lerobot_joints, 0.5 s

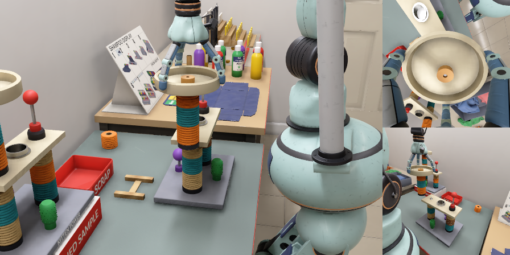R joints -38 -8 123 -6 60 -86, 256 194 389, 0 -1 -100, -61 80 -1, 142, tips 0 -87 143, 70 40 145, -73 41 144. Torso joints 281. Base. Camera -96 1153 706, 31 -86 -40, -94 -34 0
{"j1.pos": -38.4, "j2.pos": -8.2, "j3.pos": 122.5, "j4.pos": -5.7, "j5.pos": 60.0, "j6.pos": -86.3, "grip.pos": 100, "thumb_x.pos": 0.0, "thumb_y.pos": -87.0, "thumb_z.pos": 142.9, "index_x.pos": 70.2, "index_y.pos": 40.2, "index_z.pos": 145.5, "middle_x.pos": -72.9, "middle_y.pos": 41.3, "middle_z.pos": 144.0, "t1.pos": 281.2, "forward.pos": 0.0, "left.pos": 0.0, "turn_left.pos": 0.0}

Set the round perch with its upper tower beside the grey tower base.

{"j1.pos": -47.2, "j2.pos": 6.2, "j3.pos": 126.2, "j4.pos": -7.9, "j5.pos": 42.7, "j6.pos": -74.5, "grip.pos": 96, "thumb_x.pos": 0.0, "thumb_y.pos": -28.0, "thumb_z.pos": 146.9, "index_x.pos": 5.3, "index_y.pos": -3.9, "index_z.pos": 138.4, "middle_x.pos": -8.8, "middle_y.pos": -4.7, "middle_z.pos": 139.1, "t1.pos": 281.3, "forward.pos": -0.1, "left.pos": -0.1, "turn_left.pos": 0.0}
